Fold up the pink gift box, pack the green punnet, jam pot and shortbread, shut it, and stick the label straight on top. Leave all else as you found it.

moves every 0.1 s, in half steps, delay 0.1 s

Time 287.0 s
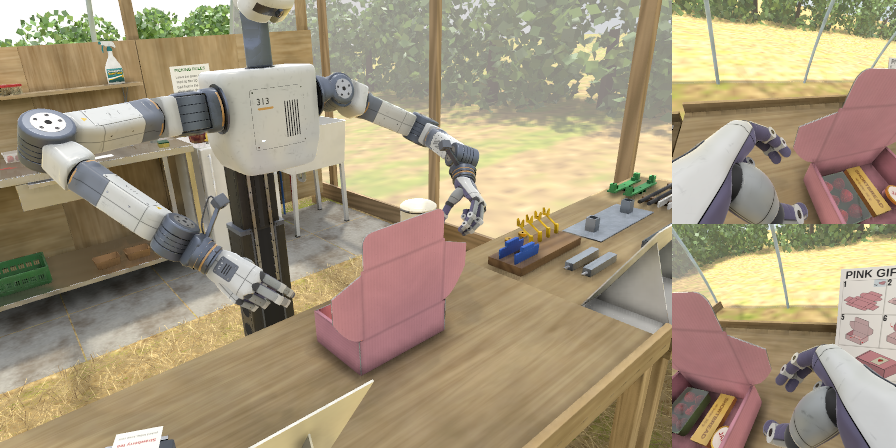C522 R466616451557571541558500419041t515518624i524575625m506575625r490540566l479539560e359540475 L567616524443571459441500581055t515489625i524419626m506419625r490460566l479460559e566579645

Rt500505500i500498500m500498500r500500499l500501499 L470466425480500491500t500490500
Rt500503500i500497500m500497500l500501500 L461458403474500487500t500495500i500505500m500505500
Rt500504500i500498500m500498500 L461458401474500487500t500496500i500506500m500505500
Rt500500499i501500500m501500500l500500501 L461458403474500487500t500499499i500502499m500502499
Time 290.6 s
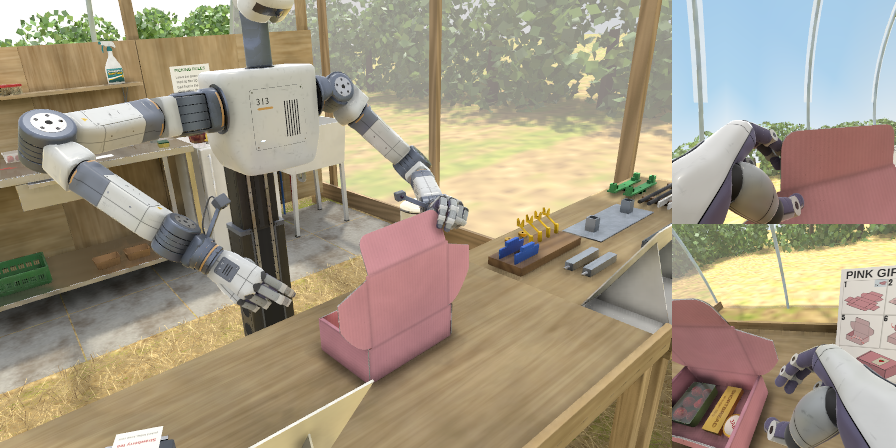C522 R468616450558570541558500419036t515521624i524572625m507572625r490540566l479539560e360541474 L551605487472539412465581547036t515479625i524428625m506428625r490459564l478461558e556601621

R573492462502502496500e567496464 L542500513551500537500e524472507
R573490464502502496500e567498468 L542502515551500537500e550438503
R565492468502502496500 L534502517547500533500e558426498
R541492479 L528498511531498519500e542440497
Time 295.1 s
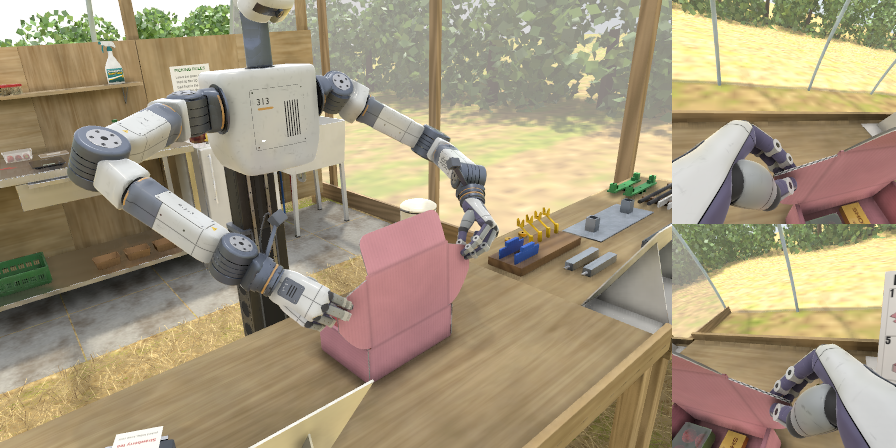C522 R497620438559567545561500421000t515538624i524551626m506552625r490540560l479540554e388548463 L566620493443567452436500577000t515459624i523446625m506445625r490459558l479460553e569585617

Lr500499498l500499499
hold
Rr500501499l500501498 L502498502
hold
hold
Rr500501499
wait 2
R496500504500516500500 L498500506500486500500
R492500510500532500500 L492500510500470500500
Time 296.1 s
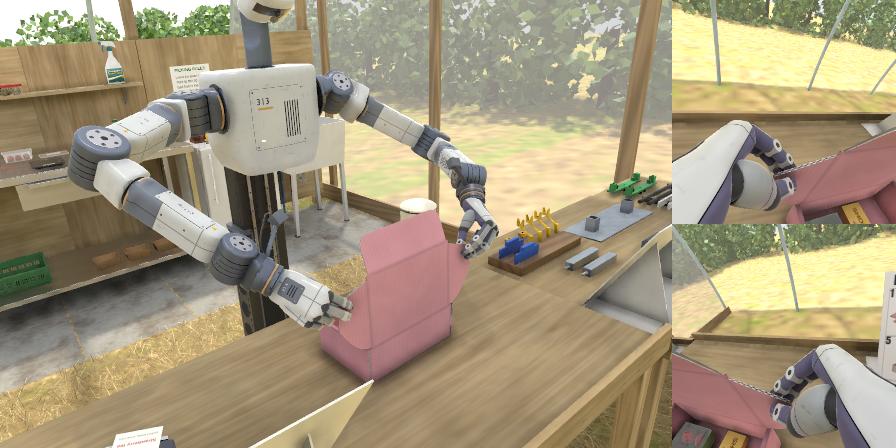C522 R497620438559567545561500421000t515538624i524551626m506552625r490542556l478541551e388548463 L566620493443567452436500577000t515459624i523446625m506445625r490458556l478459551e569585617

R490498514500540500500 L488500512500460500500
R490500516500540500500e474518509 L488500512500460500500
R492500514502540500500e474530511 L488500510500460500500
R494502516502540500500e484530508 L486500508500460500500
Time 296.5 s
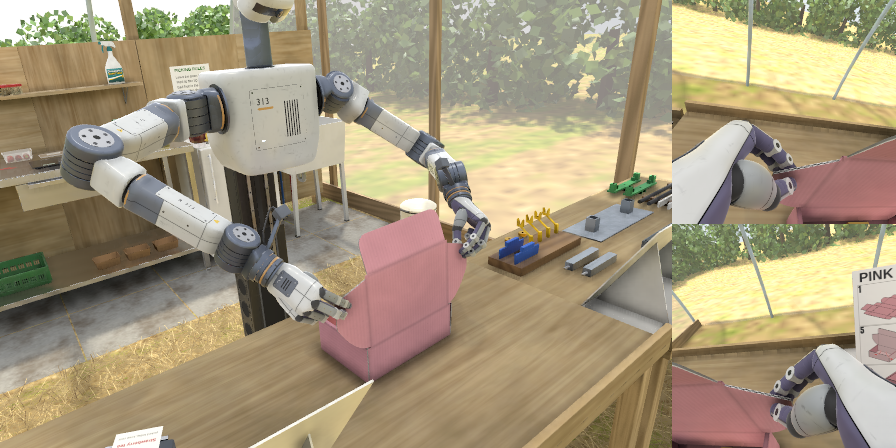C522 R496620440568567529540499408000t515538624i524551625m506553626r490542556l478541551e384548464 L565620495456567441420500560000t514459624i523447625m506444625r490458556l478459551e564591621

R495500520500540500500t502512496m499491496r499501500 L482500508500458500500
R495500526500540500500 L478500511500458500500t503488496i500504498m499509496r500499499l500499499
R497500530500540500500e508538504 L472500511500460500500
R501500532500538500500e518544504 L468500509500460500500
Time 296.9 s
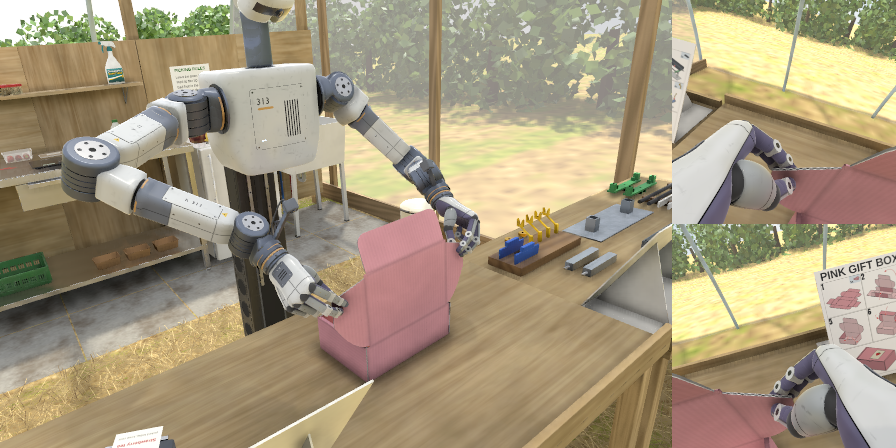C522 R495620443574567509513500401000t514539624i524550625m506554627r490543556l478541551e382554465 L563620497475567430406500534000t513459624i523447625m506443626r490458556l478459551e554603621

R509500542500538500500t504511496i499496498m500489494e530558505 L456500503500460500500
R518500556500538498500e544568507 L442500496500462500500t505490497m500511495
R528504569500534498500e558582512 L426504488500466500500
R532510573500528498500i498492497m499492496e563590520 L420510486498472500500i498507497m500508496
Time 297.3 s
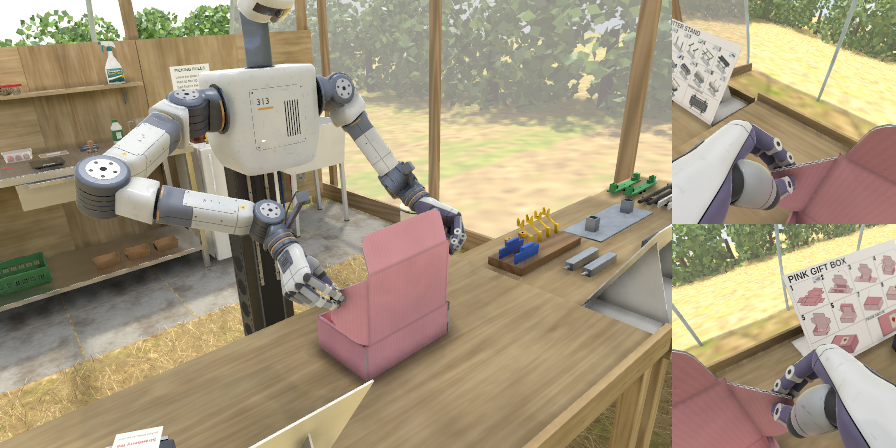C522 R495620449573567489485500401000t515539624i524552626m506552625r490543556l478541551e386564466 L557620498495567426400500507000t514458624i525445625m506444625r490457555l478458550e540614615

R518526572500520492500e537596535 L426528502492482500500t502489496i497508497m499505498
R498546566498510484500i497491497m500496499e497594548 L437546520486492500500
R482562559495502478500e466588559 L445564534480500501500
R475574553493498472500e452584569 L451574537474504501500t499488495
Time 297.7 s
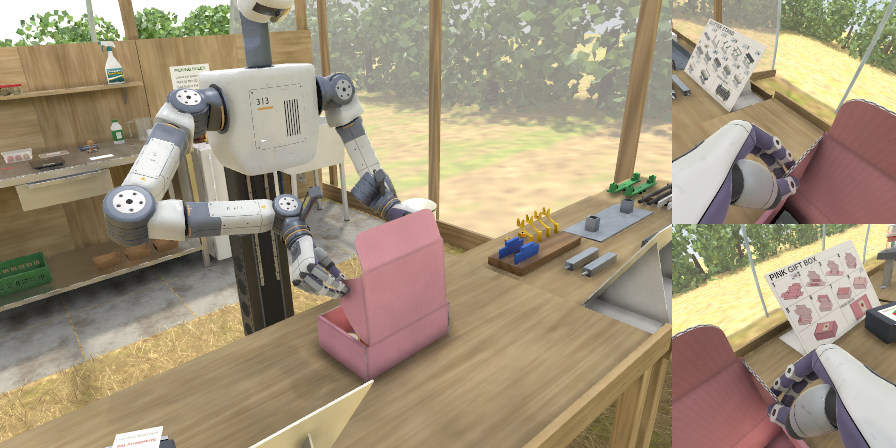C522 R496623462574563475469499405001t518536624i525555627m506550625r490543556l478541551e392582473 L545623500509562422401501490002t518460625i524441626m506445625r490457555l478458550e527620612

R477580539491496468500t498514496m499494497e446578578 L465582533468506499500
R481580529491494466500e446574586 L473582527466508499500
R490554518493494476500e464548563 L482558512478508501500t499488496m500508496
R498528512e483522530 L488530502
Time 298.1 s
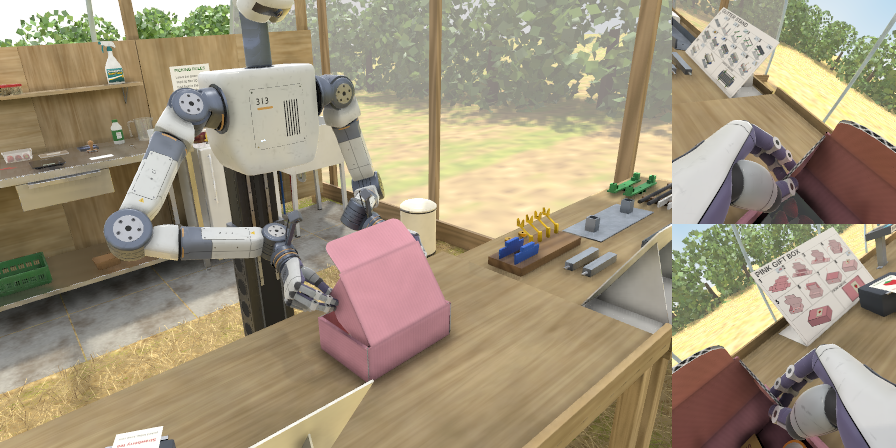C522 R490636469585545471468499405004t515536625i525555627m507553627r490543556l478541551e381598487 L538635507510544411401502489003t516461624i524441626m506444626r490457555l478458550e519621629

hold
hold
hold
Rt501508498i499494498m499496498 Lt500489497i499509498m499507497
Rt500501500i500500501m500499500 Lt500491498i499508498m499506497
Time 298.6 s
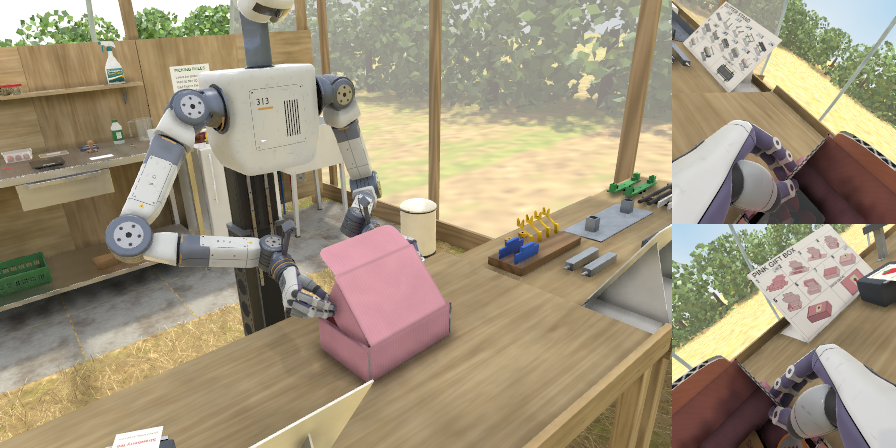C522 R489638471587540470468499405005t515535625i525556627m506554627r490543556l478541551e379601492 L537638508510540409401501490004t516462625i525442626m506444626r490457555l478458550e518621631

Rt500498500i500502500m500502500 Lt500492498i499507498
R506504502t500496500i500505500m500504500 Lm500505498r500500501l501501501
Rt500491499i500511499m500512499r500499502l500499501 Lt500492498m500504499r500500502l501501502
Rt500479499i500524498m500519498r500499504l501498505 Lt499493498
Rt500471499i498534495m500529499l501498505 Lr500501502l500500502
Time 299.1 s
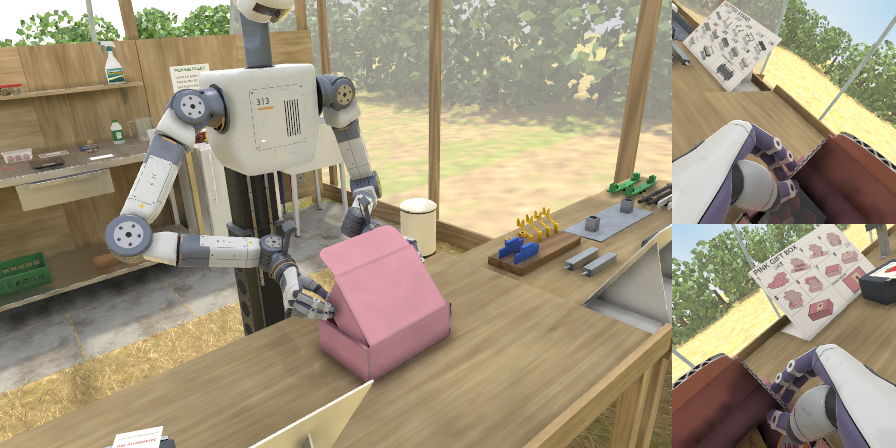C522 R490639471587540472469500405020t515528625i525565627m507562626r490542557l478541551e379601491 L537638508509540409400501490005t516463625i525442626m506444626r490457557l479459552e518621631

Ri498525498r500499506l501498504 Li498506498m500503498
Rt500488500i499511500m500517500l500500504 Lr500501502l500501501
Rr500499504
Ri500498501r500500502l500500503 Lt499493498l501501501
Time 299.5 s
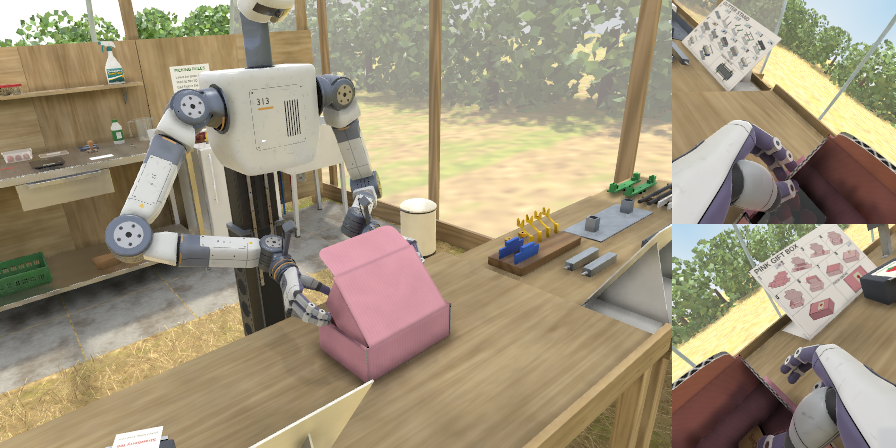C522 R490639471587540472470500405074t515502624i524593625m507590626r490541564l478539558e379600491 L537638508509540409400501491005t515463625i524442626m506444626r490459559l478459553e518621631

Rr500500502
R488502508l501500501 Lm500503499
R467506525e467504523
R455498521502494506500e445492526
R460478497502482516500e434468508
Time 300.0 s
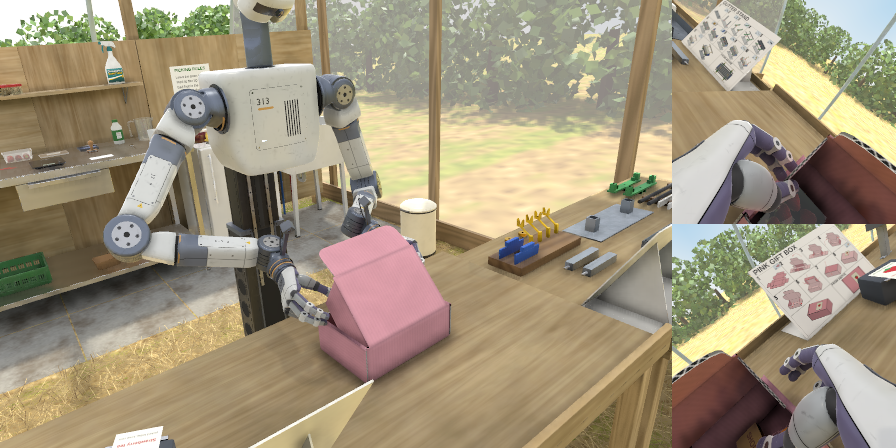C522 R487639473587541472470500405075t515502625i524592625m507592625r490541566l479539560e377601493 L537638508509540409400500491005t515463625i524442626m506444626r490459560l479460554e518621631

R467460471503472522500e436444486
R473456463503468526500e443428470
R473454461503468526500e453412457
R475454463503470526500
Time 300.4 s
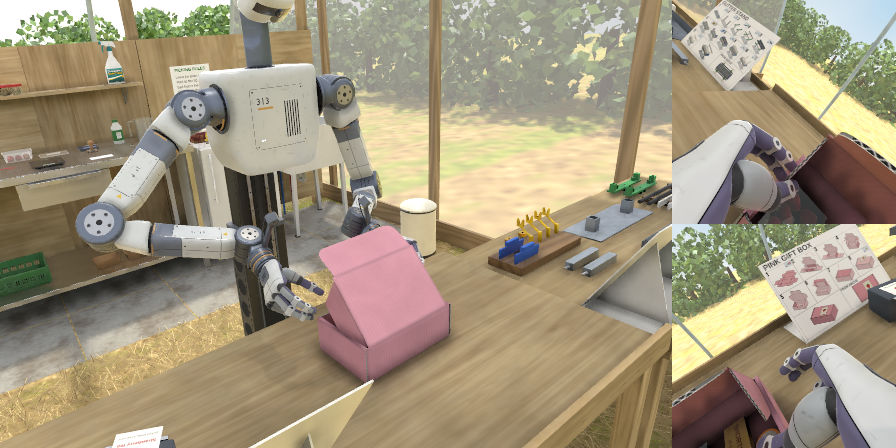C522 R480634470584553487486499401075t515502625i524592625m507592625r490541566l479539560e364591491 L537638508508540409400501491005t515463625i524442626m506444626r490459560l479460554e518621631

R479456467503470524500
R491458470501468524500
R505458476497466524500
R521460481495466522500
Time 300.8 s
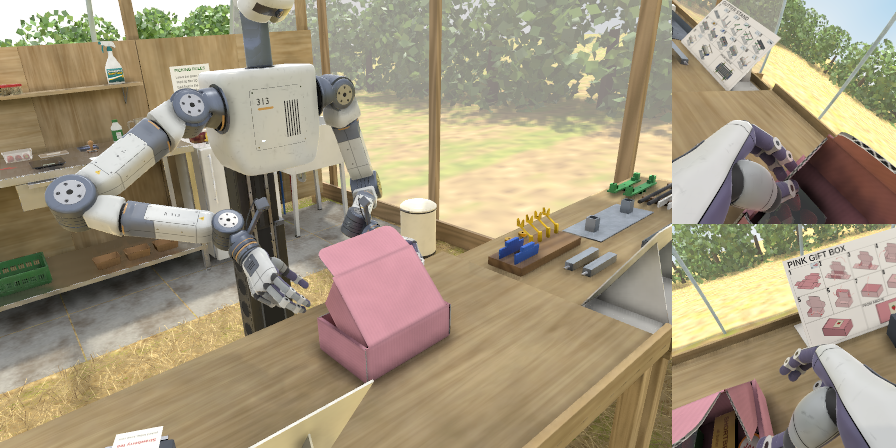C522 R476625464574567505508499400075t515502625i524592625m507592625r490541566l479539560e358574484 L537638508508540409400501491005t515463625i524442626m506444626r490459560l479460554e518621631

R528462485493468520500
R532462485493468520500
R532464485493466522500
R532464485493466522500
